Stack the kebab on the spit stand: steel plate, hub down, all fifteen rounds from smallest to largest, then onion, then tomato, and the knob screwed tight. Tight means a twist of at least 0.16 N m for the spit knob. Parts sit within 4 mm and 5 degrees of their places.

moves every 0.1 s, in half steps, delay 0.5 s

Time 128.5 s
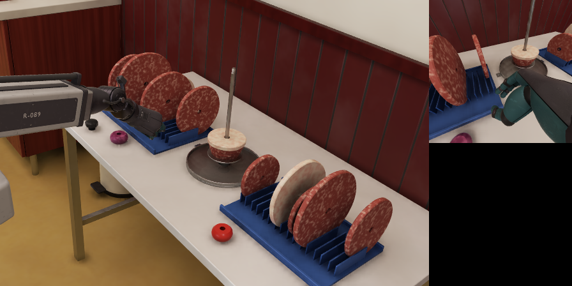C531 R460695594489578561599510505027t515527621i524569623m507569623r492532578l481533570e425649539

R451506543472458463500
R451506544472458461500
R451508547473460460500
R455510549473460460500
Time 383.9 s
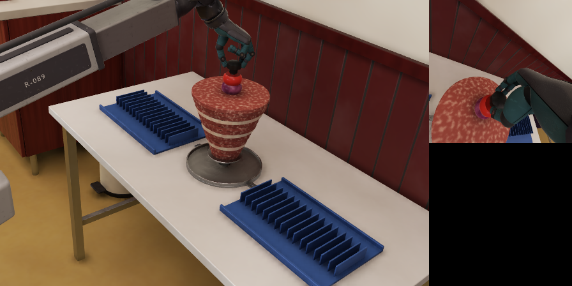C531 R522634585502600501598498520033t516524621i525572623m506574623r492528566l483531557e477590558

R499500497499534502500
R499500497500534500500
R497500496500534500500
R497500496499536502500
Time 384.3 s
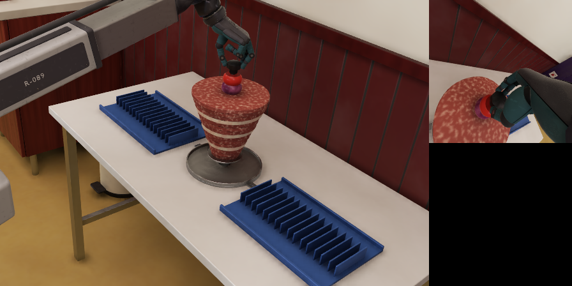C531 R522634585502600501600499495034t516525621i524572623m506574623r492528565l483531557e476589564

R497500496499536502500
R497498496499536502500t500530488i498481496r500501498
R497498496499536502500
R497498496499536502500
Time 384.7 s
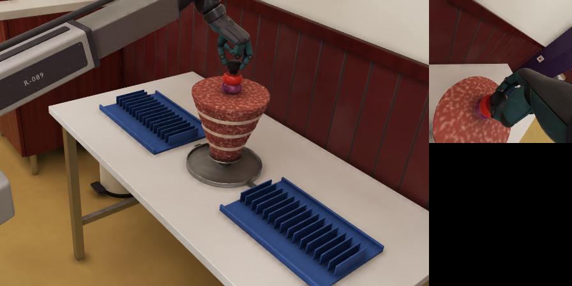C531 R522634585502600501596499471034t517525621i524572623m506574623r492528565l483531557e477589571

R496498496499534502500
R496498496499534502500t501529489i497483496m500482494
R496498496499534502500t501528489m500483494
R496498496500522500500
